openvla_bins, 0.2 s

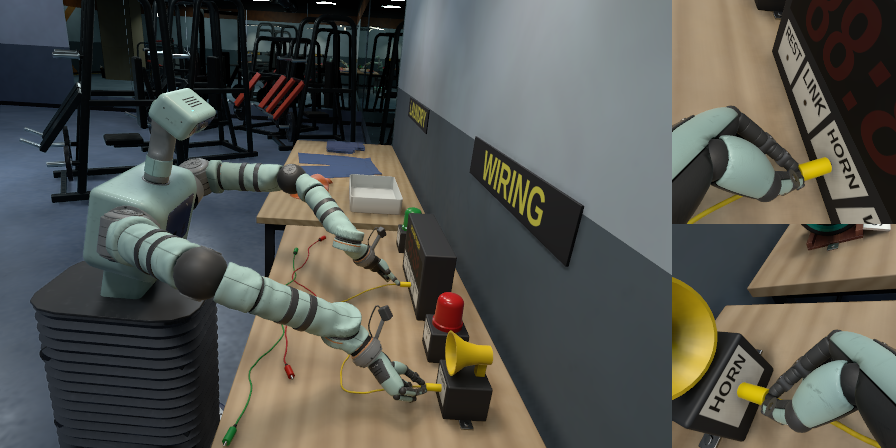R 168 321 895, 81 36 46, 9 70 -71, 0, tips 12 30 104, 14 44 105, 6 36 57. L 173 165 1296, 74 66 -12, -2 -16 -99, 0, tips 11 -33 104, 14 -46 106, 6 -37 58. Base. Camera 652, 6 -93 -36

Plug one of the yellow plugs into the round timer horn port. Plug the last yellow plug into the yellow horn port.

131 128 128 128 128 128 0 128 130 127 128 126 127 128 128 127 133 128 127 128 128 128 0 127 132 130 127 124 129 128 128 127 128 128 128
